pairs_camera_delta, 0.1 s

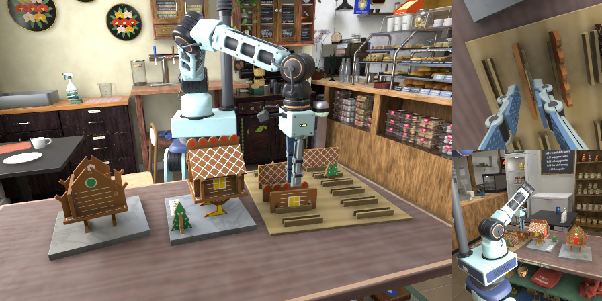R 181 70 785, 4 95 31, -14 -31 94, 22. Base. Camera 427, -4 -95 -31

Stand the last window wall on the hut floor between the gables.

position x=+1 y=+2 z=+0 | base forward=+0 left=+0 turn_left=+0.0
